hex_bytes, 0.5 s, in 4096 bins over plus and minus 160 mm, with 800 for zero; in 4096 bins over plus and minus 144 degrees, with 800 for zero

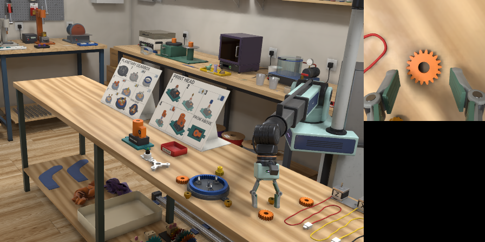R 310 667 1165, 3 93 -36, -100 0 -7, 62. Base. Camera 707, 2 32 95, 100 -5 0

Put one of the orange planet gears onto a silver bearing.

7B57FF8CC8008008005B7800800800
